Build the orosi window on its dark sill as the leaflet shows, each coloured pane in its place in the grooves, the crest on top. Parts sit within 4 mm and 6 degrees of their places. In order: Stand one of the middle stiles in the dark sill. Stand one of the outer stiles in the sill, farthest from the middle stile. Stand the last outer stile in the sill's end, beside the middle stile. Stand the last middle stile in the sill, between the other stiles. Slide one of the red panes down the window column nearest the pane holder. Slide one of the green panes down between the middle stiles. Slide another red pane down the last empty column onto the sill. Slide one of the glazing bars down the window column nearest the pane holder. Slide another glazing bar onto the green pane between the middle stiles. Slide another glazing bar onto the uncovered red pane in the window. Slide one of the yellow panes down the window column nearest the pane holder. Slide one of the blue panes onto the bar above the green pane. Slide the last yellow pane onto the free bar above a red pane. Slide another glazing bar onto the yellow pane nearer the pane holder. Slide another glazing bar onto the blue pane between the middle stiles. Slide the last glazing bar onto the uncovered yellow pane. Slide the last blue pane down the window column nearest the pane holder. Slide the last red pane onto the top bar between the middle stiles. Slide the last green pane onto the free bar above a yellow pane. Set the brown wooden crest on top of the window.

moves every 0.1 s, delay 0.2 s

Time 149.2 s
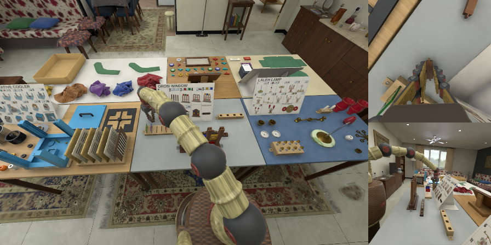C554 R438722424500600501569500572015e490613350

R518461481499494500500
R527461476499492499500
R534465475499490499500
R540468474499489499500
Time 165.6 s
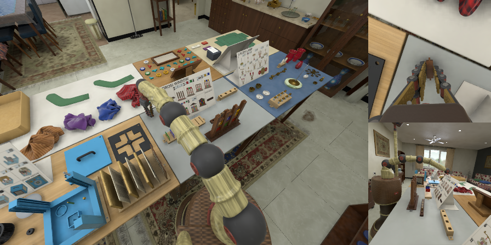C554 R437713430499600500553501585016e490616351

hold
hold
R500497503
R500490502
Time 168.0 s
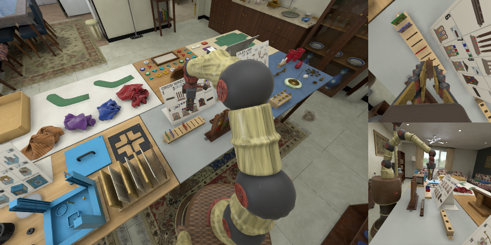C554 R513665404499600500498500600015e532553322

R564481505500487499500
R564481504499487499500
R564481504499487499500
R564481505500488499500
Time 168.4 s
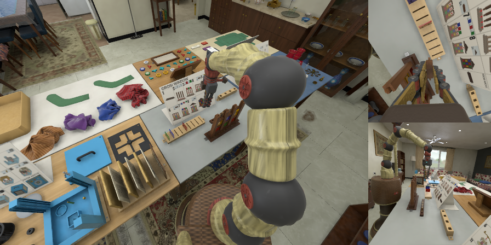C554 R538657404499600500480500598015e542549318

R565482505500488500500
R565482504500487500500
R564486504500487499500
R562492504500488499500
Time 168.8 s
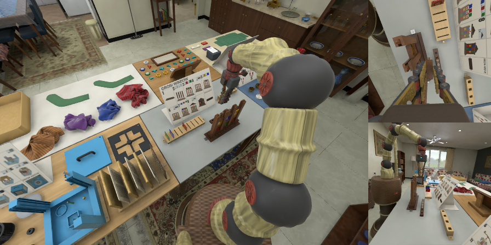C554 R563649404498600500463499593015e552547316

R551500504499490499500
R534509503499493499500
R516511503
R505507502
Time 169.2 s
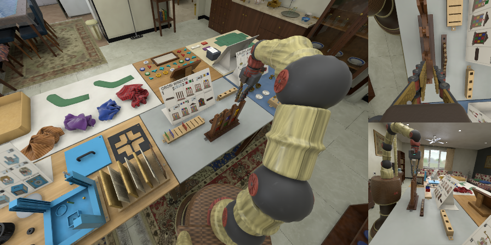C554 R585647404498600499449500586015e560548317

hold
hold
hold
R501506504500500500500
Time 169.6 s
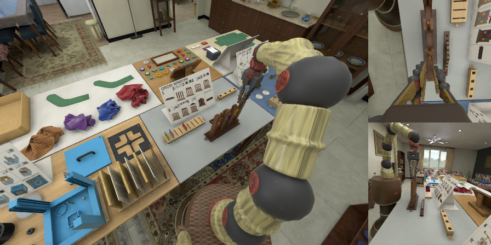C554 R588649404499600499447500585015e562549318

R501511504
R500515503
R500517502501500500500
R500523502
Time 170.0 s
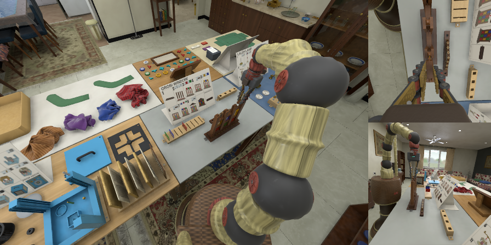C554 R588652404499600499447500585015e562550319

R501530502
R501537502
R501537502
R500529502
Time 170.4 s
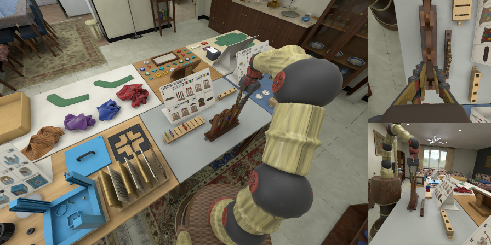C554 R588662404499600500447500585015e563552321

R500518502
R500508502
hold
hold
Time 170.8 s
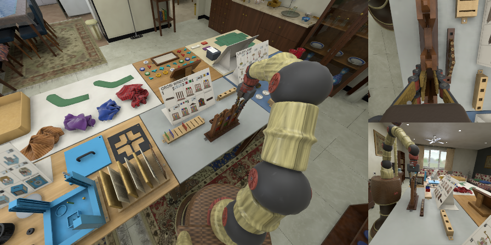C554 R588672404499600500447500585015e564556324

hold
hold
R500501502500500500513
hold
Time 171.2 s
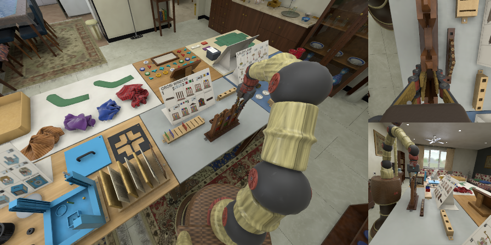C554 R588672404499600500447499585015e564556324

hold
hold
hold
hold
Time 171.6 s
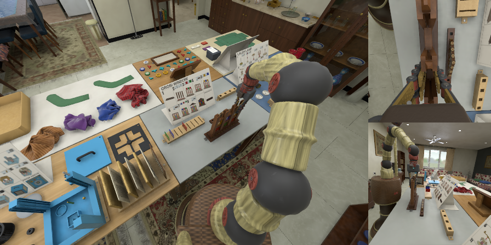C554 R588672404499600501447499585023e564556324

R500499502
R500492502
R500482502
R501468503
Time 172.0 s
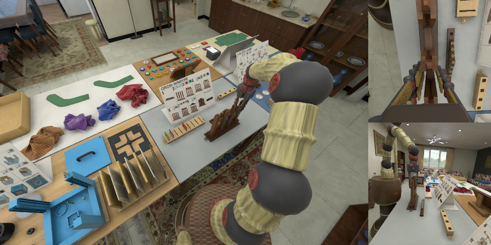C554 R588672404499600500447499585028e564556324

R500458503
R500456502499500500500
R496460501499501500500
R480470501499508500500
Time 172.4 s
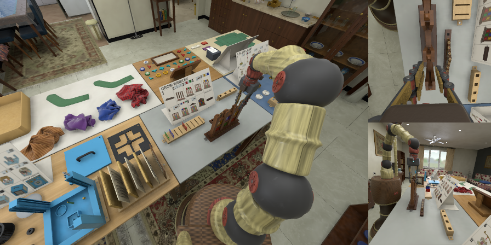C554 R587658404500600501447499585028e562552320

R461480500499515500500
R444495498499521500500
R436507496500524500500
R434517493500526500500
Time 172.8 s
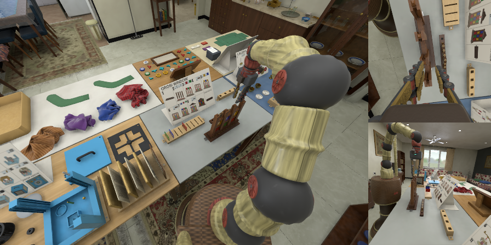C554 R577646404500600500460500591028e558547316

R435521491500526500500
R438525488499526501500
R439527486500526501500
R441529484500526501500
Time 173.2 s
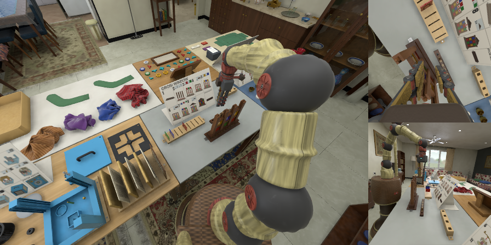C554 R551653401501600500495500600028e549546313

R440529483500526501500
R441529484500526501500
R441529484500526501500
R441530484500526501500
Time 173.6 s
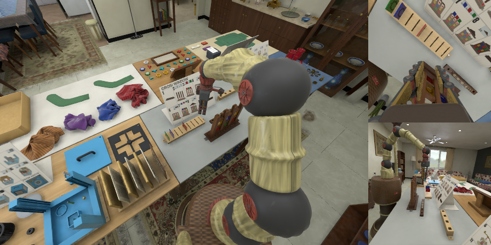C554 R526664394501600500531499595028e540546312

R441530483500526501500
R441531483500525501500
R442532484500524502500
R448535485500523502500
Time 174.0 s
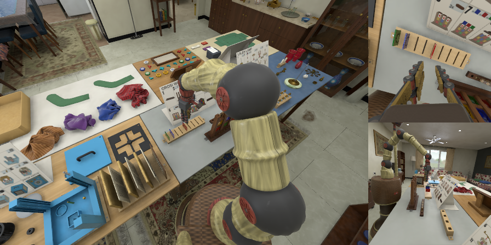C554 R502675387501600500563499578028e530549314

R456536488500520501500
R471531493500513501500
R484524498500507502500
R495513501
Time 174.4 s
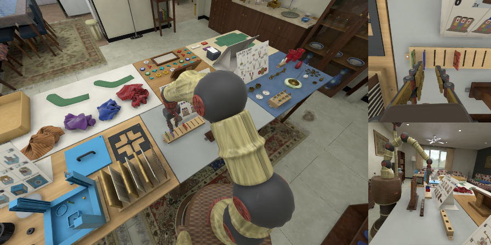C554 R482689381501600500583499556028e519555317

hold
hold
R500501501
hold
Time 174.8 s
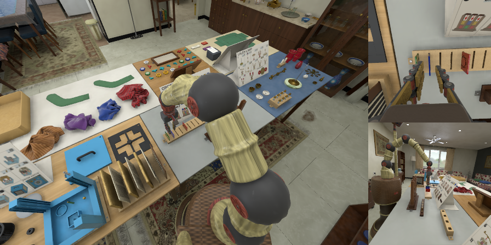C554 R480693381500600500585500553028e516558319

hold
hold
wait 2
R500510501500500500488
R500519501
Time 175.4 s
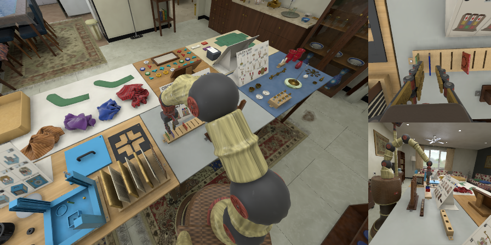C554 R480693381500600500585500553028e516558319

R500524501
R500521502
R501514501
R501506501500500500500
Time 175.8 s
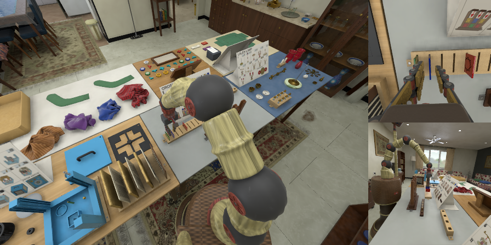C554 R479700381500600500585500553025e515561321

hold
hold
hold
hold
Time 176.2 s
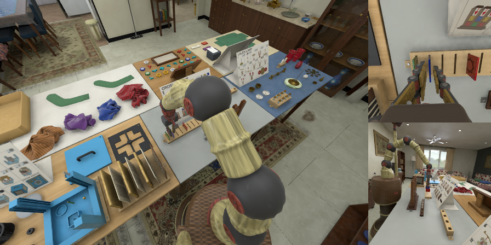C554 R480702381500600500585500553016e514563322

hold
R500501501500500500484
hold
hold
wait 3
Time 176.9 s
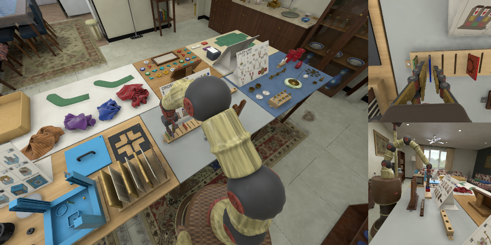C554 R479702381500600500585500553016e514562322

hold
hold
hold
hold
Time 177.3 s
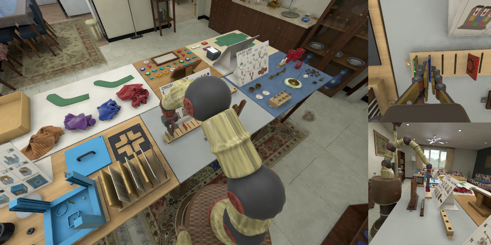C554 R479702380500600500585500553003e514563322

R501497502
R501488502
R503476502500502500500
R507466502500504500500
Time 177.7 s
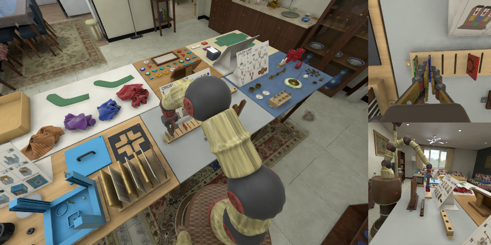C554 R480702380500600500585500553003e514562322

R518459504499510500500
R531455506499518500500
R543455507499525500500
R549457507499529499500
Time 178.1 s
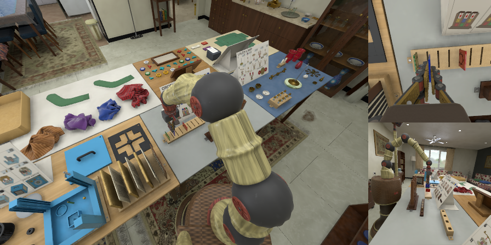C554 R483689381500600501588500547003e519555317

R551458507499530499500
R552459508499531499500
R553460508499531499500
R553460508499532499500
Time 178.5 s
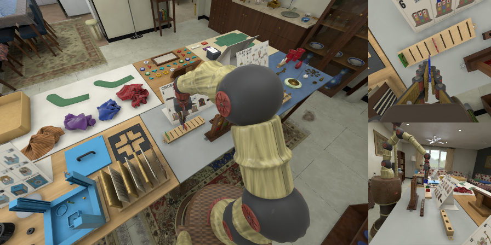C554 R501671383499600500599501512003e530547308

R553460507499532499500
R554460508500532499500
R555461507500532499500
R556463507499532499500
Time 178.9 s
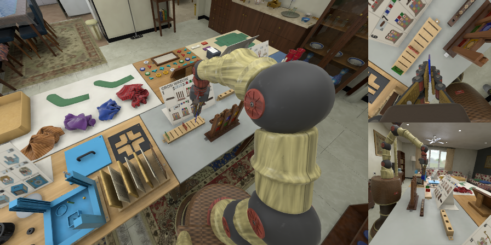C554 R522654384499600500595501468003e539541301

R556469506499531499500
R554479505499530499500
R544493503499524499500
R529506501499516499500
